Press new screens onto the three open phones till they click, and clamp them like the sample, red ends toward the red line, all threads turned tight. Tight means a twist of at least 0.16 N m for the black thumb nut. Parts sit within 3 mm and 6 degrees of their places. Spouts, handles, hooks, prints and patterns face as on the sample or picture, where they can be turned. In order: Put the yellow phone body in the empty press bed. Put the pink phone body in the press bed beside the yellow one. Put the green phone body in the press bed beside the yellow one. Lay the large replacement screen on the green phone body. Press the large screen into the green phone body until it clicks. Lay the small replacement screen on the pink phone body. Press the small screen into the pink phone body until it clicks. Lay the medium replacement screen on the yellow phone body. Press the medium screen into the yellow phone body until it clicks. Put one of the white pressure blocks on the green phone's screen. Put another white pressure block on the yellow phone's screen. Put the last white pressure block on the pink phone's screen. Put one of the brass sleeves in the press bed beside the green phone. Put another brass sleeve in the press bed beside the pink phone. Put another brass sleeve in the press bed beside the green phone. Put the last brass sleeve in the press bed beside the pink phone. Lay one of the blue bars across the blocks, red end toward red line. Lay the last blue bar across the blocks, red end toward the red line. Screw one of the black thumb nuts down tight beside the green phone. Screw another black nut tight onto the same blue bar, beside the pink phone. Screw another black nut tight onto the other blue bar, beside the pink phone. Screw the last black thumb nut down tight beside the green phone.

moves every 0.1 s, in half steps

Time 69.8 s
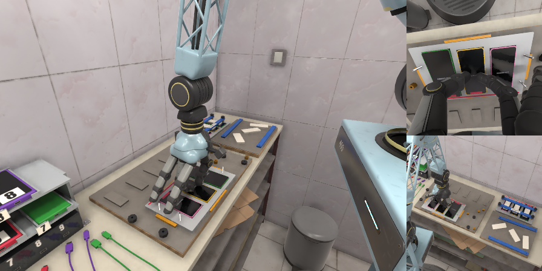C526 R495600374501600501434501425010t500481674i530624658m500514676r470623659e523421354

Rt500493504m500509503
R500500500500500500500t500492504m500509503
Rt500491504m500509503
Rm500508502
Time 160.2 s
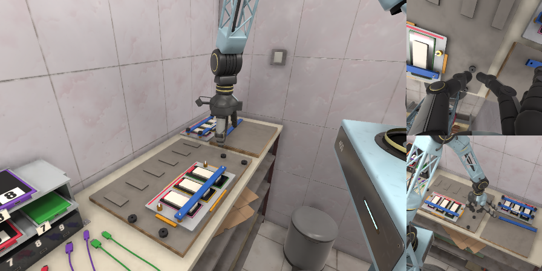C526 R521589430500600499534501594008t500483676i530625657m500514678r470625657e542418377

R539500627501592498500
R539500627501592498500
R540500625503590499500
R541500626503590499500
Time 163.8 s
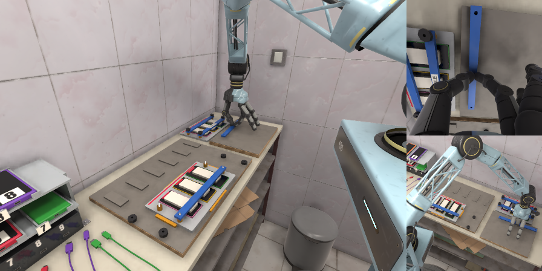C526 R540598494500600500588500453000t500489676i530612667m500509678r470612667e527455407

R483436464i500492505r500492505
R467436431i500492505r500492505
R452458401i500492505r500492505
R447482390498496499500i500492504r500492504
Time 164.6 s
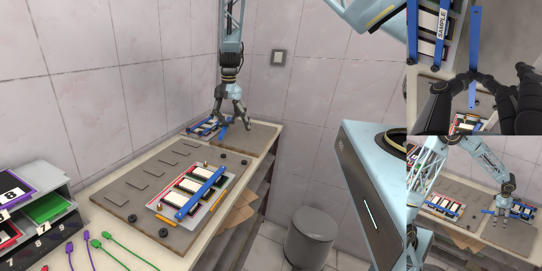C526 R526588465500600500598500481000t500489676i530596676m500509678r470597675e525436385

R458498410500410500500
R455498400500398500500r500498501
R451498395497394501500
R451500395497392501500
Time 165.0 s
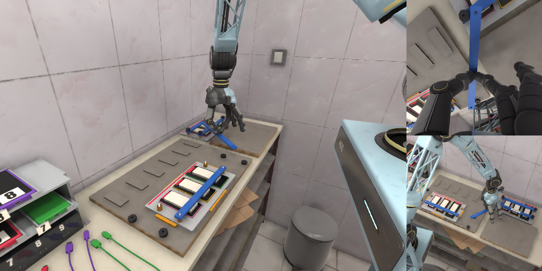C526 R517588444500600500586500551000t500489676i530595676m500509678r470595676e530426378

R451498395499392502500
R452498394499394502500
R452498394498394499500
R451500395498392499500
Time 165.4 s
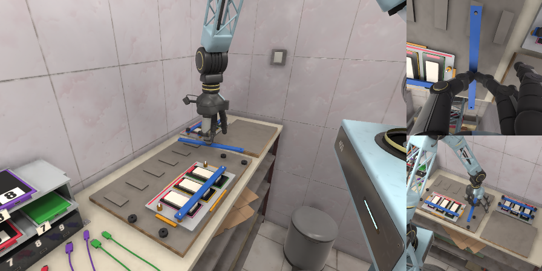C526 R506587422500600501525499597000t500489676i530595676m500509678r470595676e535420371

R451500395497392501500
R453500396497394501500
R454498398497396501500
R454498402499400502500
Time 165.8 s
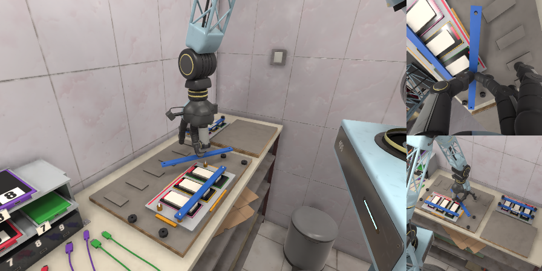C526 R497587401500600500451500587000t500489676i530595676m500509678r470595676e536416366

R460500414497412501500
R466500430497428501500
R474500446497450501500
R480502455499468502500
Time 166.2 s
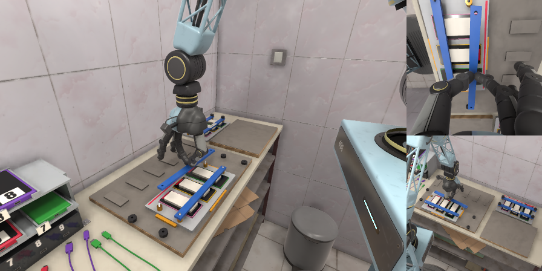C526 R490588388500600500418500558000t500489676i530595676m500509678r470595676e536415362

R481510457500484500500
R481518460500494500500
R488514475
hold
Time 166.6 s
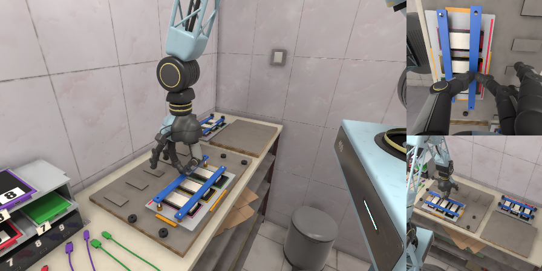C526 R487590381500600500414500551000t500489676i530595676m500509678r470595676e532417359

hold
hold
R500500500
R500504500
R501508498
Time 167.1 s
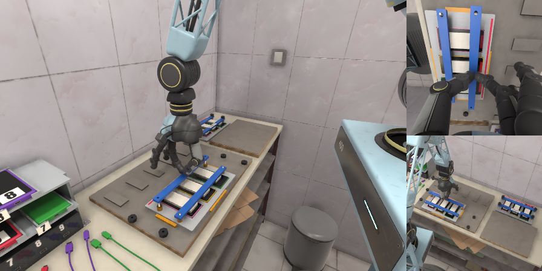C526 R487590381500600500414500552000t500489676i530595676m500509678r470595676e532417360

R500510500
R500510500
R500508500
R500508500
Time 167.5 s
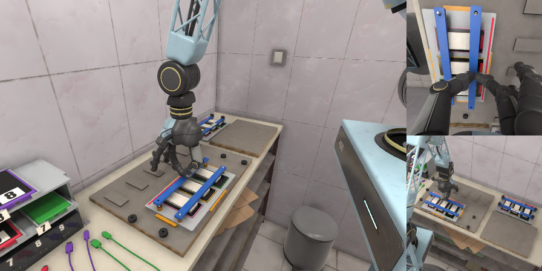C526 R487593381500600500414500552000t500489676i530595676m500509678r470595676e530418361

R500508500
R500510500
R500510500
R501510498m500477488
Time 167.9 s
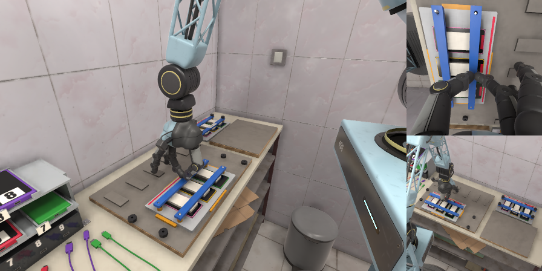C526 R487595381500600500414500552000t500489676i530595676m500509678r470595676e529420361

Rt500510495i500508496m500483491r500508496
Rt500501498i500517491m500496497r500517491
R500498500t500495500i500528482m500504500r500528482
Rt500495500m500506500
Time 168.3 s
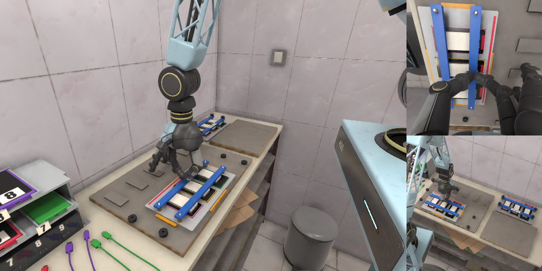C526 R487596381500600500414500552000t500488676i530605671m500509678r470606671e528420361

Ri500512491r500514488
Ri500506495
Rm500501500
Rr500505496
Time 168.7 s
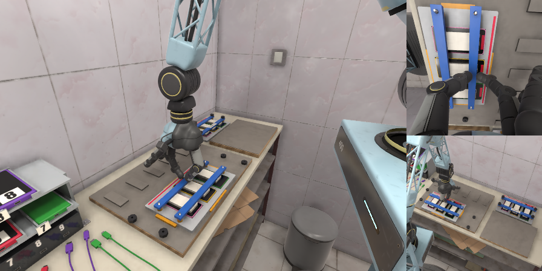C526 R487596381500600500414500552007t500484676i530623659m500514678r470620661e528420362

Rr500505496
hold
Rr500503497
hold
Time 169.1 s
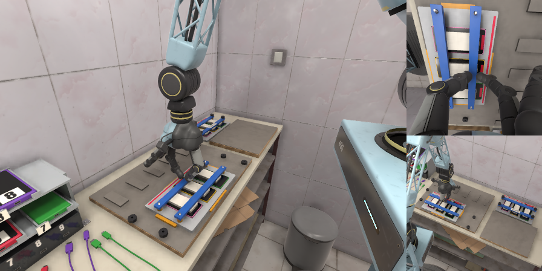C526 R487596381500600500414500552008t500484676i530623658m500514678r470624658e528420362

R502498501t500499500m500501500
R510480507
R521464512500498500500
R529464518500486500500
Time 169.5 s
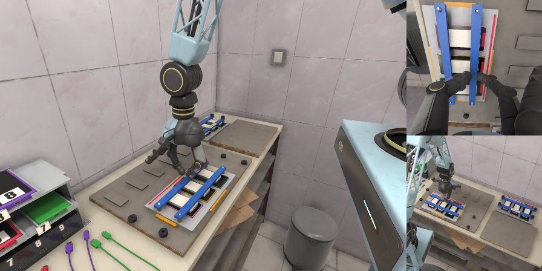C526 R488593381500600500414500552009t500483676i530623658m500515678r470625657e532417361

R534480521500472500500
R544494528498454499500
R555496533498438499500
R563498539500428500500
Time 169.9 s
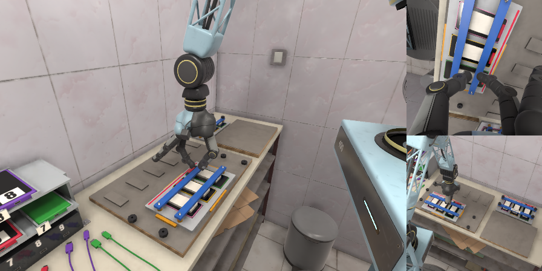C526 R498589387500600500403500523009t500483676i530623658m500515678r470625657e540415367

R569500541500424500500
R568500542500422500500
R568500542498422499500
R566500541500424500500
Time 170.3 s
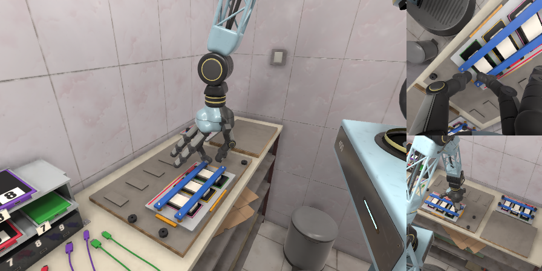C526 R510589395500600500403500475009t500483676i530623658m500515678r470625657e552413378

R566500538500426500500
R563498539500426500500
R563500539498426499500
R563502539498428499500
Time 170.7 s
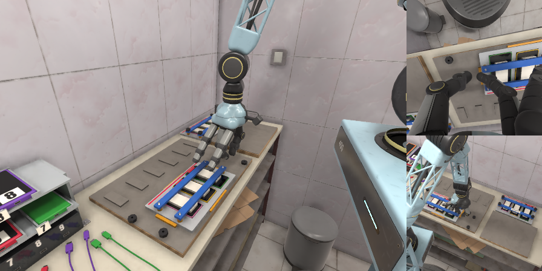C526 R525589404500600500435500424009t500483676i530623658m500515678r470625657e566413387

R560502537500432500500e572506540
R548502529500446500500e559506531
R537506523500462500500
R531516519500480500500
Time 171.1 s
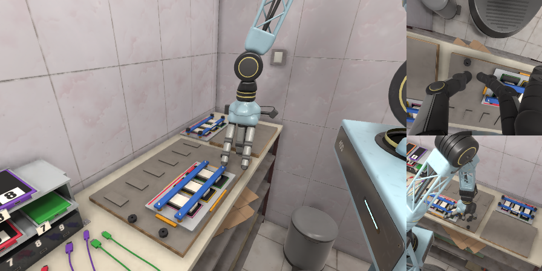C526 R536590410500600500470500405009t500483676i530623658m500515678r470625657e578415394

R527522517500492500500
R519516511
hold
hold
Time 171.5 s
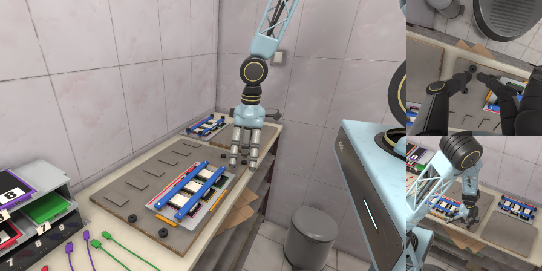C526 R540593413500600500474500404009t500483676i530623658m500515678r470625657e579417397

hold
R500504500500486500500
R500508500500470500500
R502514501500454500500
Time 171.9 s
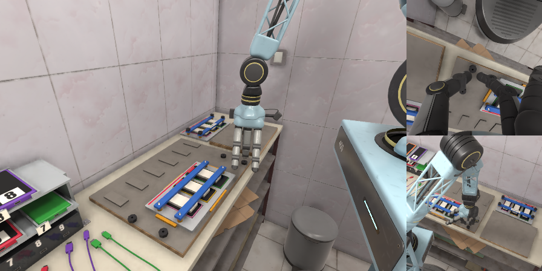C526 R540594413500600500483500401009t500483676i530623658m500515678r470625657e580417398

R502516501500444500500
R502516501500444500500
R500516500500454500500
R498520499500472500500
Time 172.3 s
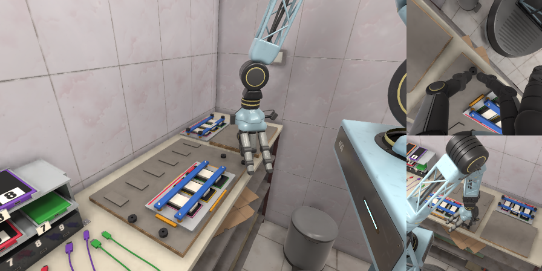C526 R540597413501600500517500401009t500483676i530623658m500515678r470625657e581421402

R498524499500486500500t500502500m500498500
R500518500t500505500m500495500
hold
Rt500505500m500495500
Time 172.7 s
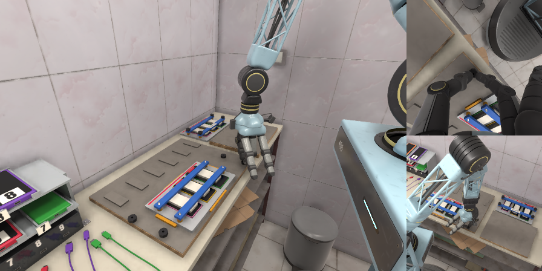C526 R540600413500600500527500404004t500485676i530623658m500512678r470625657e578423404

Rt500505500m500495500
Rt500501499m500497499
Rt500505498i500499500m500491496r500496503
Rt500508496i500495504m500486493r500493506
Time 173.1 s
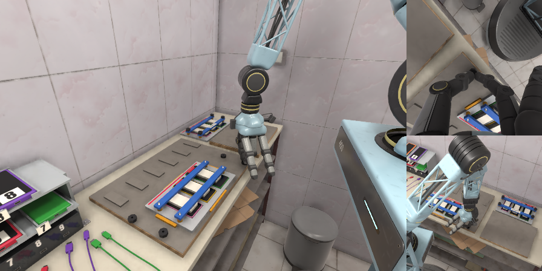C526 R540600413501600500526500404000t500488676i530623659m500510678r470624657e578423404

Rt500510496i500491507m500484493r500493506
Ri500492506r500492506
Ri500495504r500492506
Ri500498501r500492506
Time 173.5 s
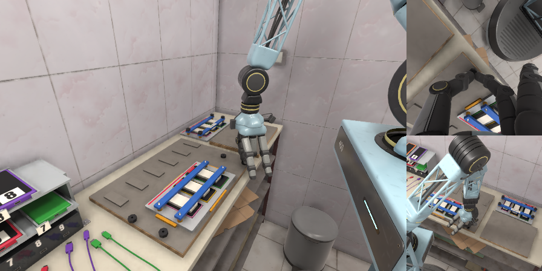C526 R540600413501600500526500404000t500488676i530609670m500510678r470615665e578423404

Rr500492505
R500498500r500492505
R500480500i500502499r500492505
R498458499500498500500r500492505
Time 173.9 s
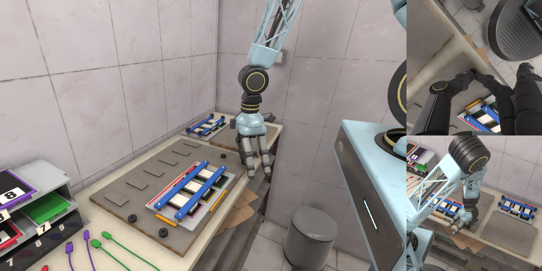C526 R540599413501600500526500404000t500488676i530604673m500510678r470606671e580422404

R493448495500488500500r500492505
R486452488499474502500
R470458477499456502500
R456462465499440502500
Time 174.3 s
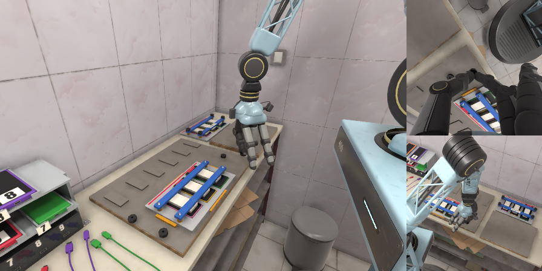C526 R537589410500600500543500410000t500488676i530607671m500510678r470598675e588417399

R445476457500430500500
R441492455500430500500
R446502458500444500500
R456506465499462502500
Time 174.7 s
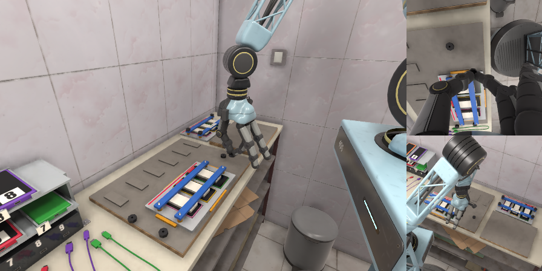C526 R525586401500600501579500439000t500488676i530607671m500510678r470598676e585418399

R465516470499480502500
R468524476
R478520482
hold
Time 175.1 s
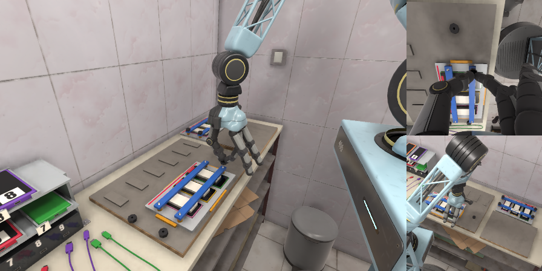C526 R519590397500600500584500446000t500488676i530607671m500510678r470598676e577421402

R500500500500500500500
hold
hold
R500504500
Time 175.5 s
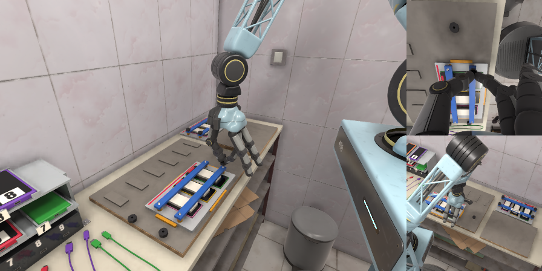C526 R519590396500600500584500446000t500488676i530607671m500510678r470598676e577421402

R497508501
R497512501
R497512501500508500500e492508509
R498508499500540500500
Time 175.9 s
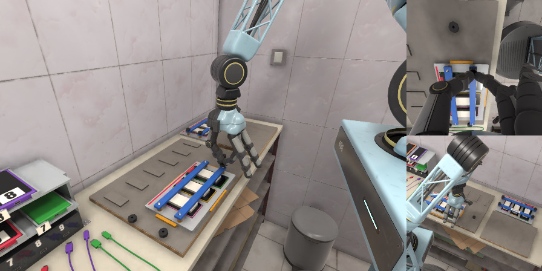C526 R519592396500600500583500445000t500488676i530607671m500510678r470598676e575423403

R498504499500576500500
R497502498500598500500
R497502498501606498500
R496502499501608498500
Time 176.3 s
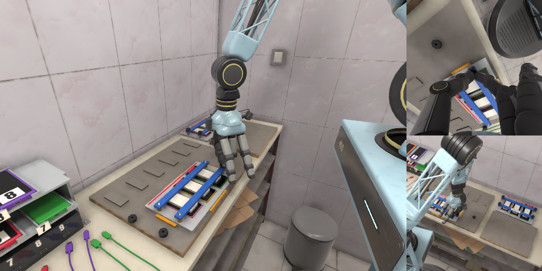C526 R518592396500600500535500406000t500488676i530607671m500510678r470598676e569419397

R496500499501610498500
R497500501500612500500
R497502501500614500500
R497500501502616501500
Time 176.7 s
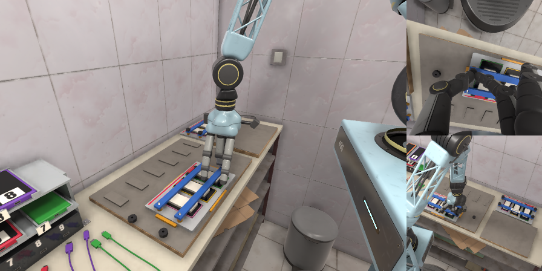C526 R517592396500600500458500409000t500488676i530607671m500510678r470598676e561416389

R497500501501616498500
R497500501500596500500
R499500502500552500500
hold
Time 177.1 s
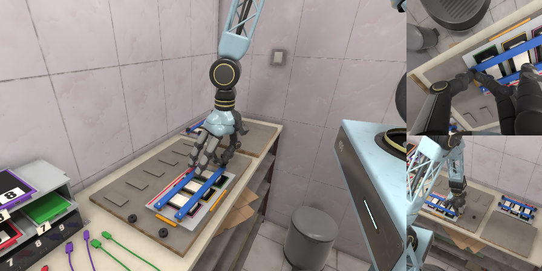C526 R517592397500600500412500453000t500488676i530607671m500509678r470598676e555415382

hold
R500502500500544500500
R501504503500592500500
R501504503500616500500
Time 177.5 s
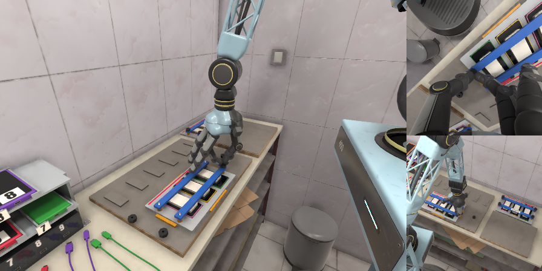C526 R517592397500600500402500482000t500488676i530607671m500509678r470598676e552415380

R502504501500616500500
R502504501501616498500
R502504501501618498500
R504504501503618499500
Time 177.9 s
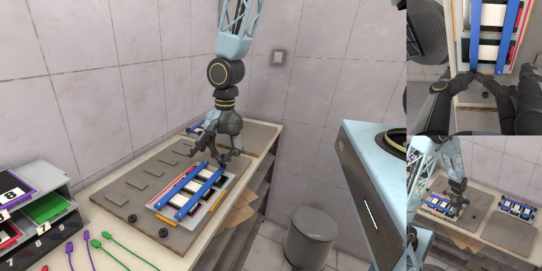C526 R518592398500600500421501561000t500488676i530607671m500509678r470598676e547414374

R504504501502618501500
R503504499500616500500
R504504498500616500500
R504504498501616498500
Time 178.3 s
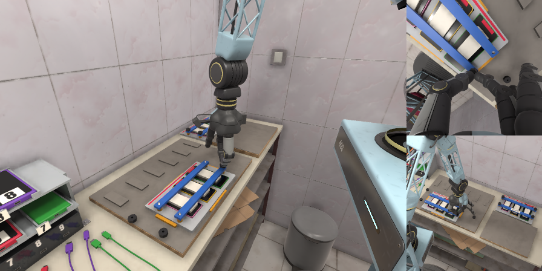C526 R518593398499600499481500598000t500488676i530607671m500509678r470598676e542414368

R502504497501618498500
R502504497501618498500e468506468
R502504497501616498500
R502504497500616500500
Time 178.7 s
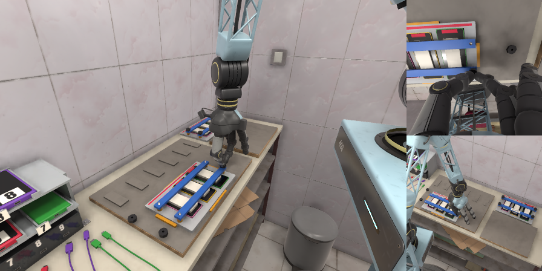C526 R519593397500600500568500573000t500488676i530607671m500509678r470598676e536415361

R501504496500618500500
R501504496501618498500
R499504494499616497500m500485493r500501499
R498504496498612499500t500506497i500505496m500490495r500507496
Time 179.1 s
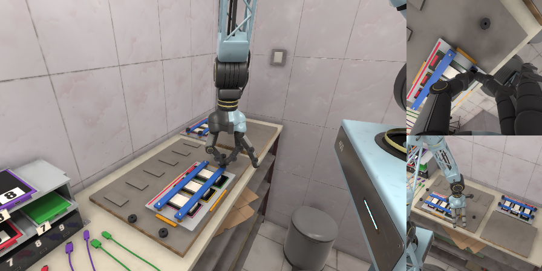C526 R519593397500600500600500499000t500488676i530607671m500510678r470598676e528417352

R498504496500606500500t500499499m500499498r500515491
R499504497501572498500t500495500i500513490m500505500r500523485
R499502497501532498500t500494500i500514489m500506500r500520486
R500502500t500493501i500513490m500507501r500512491
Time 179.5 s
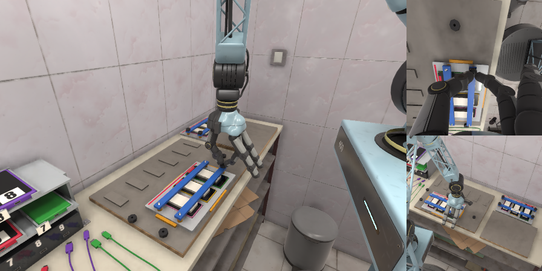C526 R519593396500600500586500449003t500486675i530613667m500513678r470618663e523419346

Rt500493501m500503500r500506494
Ri500506495
Rt500496501r500503497
R502500501500484500500i500505496r500503497
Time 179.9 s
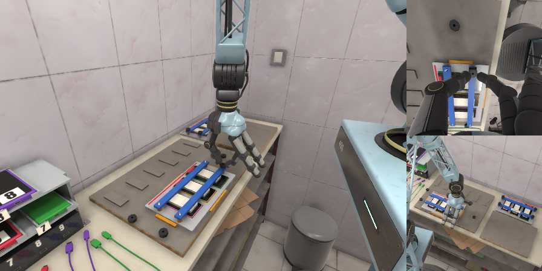C526 R519593396500600501586500449012t500480676i530618663m500516678r470620661e523420346

R502500504498446499500i500505496r500503497
R502500504497410501500t500500501i500505496r500503497
R501500506499392502500t500501500i500504496r500503497
R501498503499386502500t500502500r500503497
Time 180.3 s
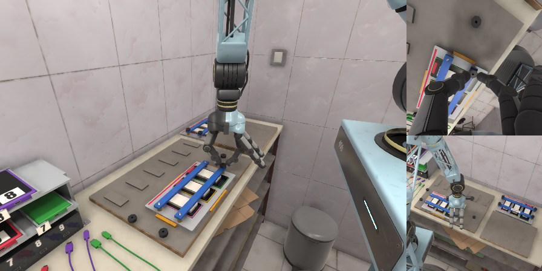C526 R519593397500600500600500501013t500480677i530622659m500516678r470619662e528417353

R499498502500384500500i500503497
R498500503500384500500t500503499i500505496r500503497
R498500503500384500500r500503497
R498498503499384502500i500503497
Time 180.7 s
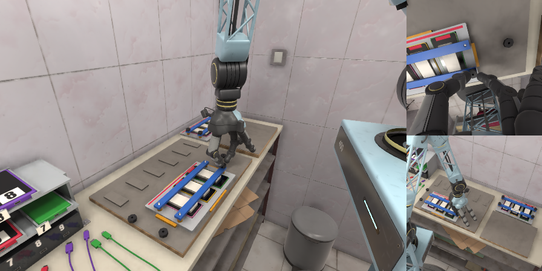C526 R519593398500600501566499575011t500481676i530624657m500516678r470616664e535415360

R499498502497384501500r500505496
R499500502498384499500
R497500501500386500500
R497500498499386502500r500505496
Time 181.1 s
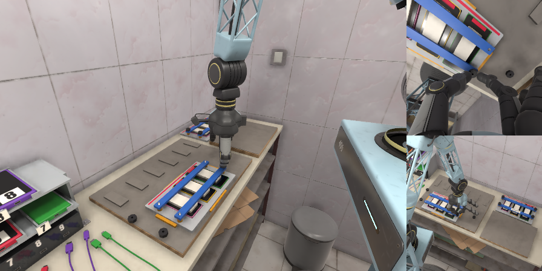C526 R518593398500600500489500599010t500482676i530625657m500516678r470620661e541414367

R498498499499386502500r500504496
R497500498499384502500
R498500496500384500500r500504496
R499500497498386499500r500503497
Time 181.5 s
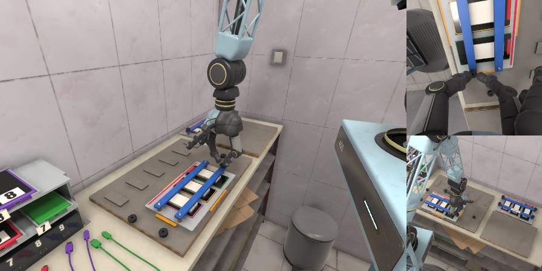C526 R517593397500600501419500559010t500482676i530625657m500516678r470621661e546414373

R499500497498386499500
R499500497499386502500
R501500496499384502500r500503497
R501500496500384500500
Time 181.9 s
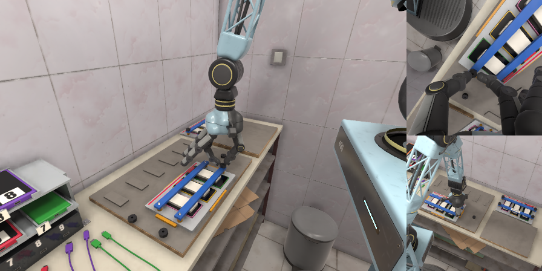C526 R517592397500600500402500480010t500482676i530625657m500516678r470620661e552414380

R502502497500386500500r500503497
R502502497497386501500r500503497
R503500499497386501500r500503497
R502500501499386502500r500503497
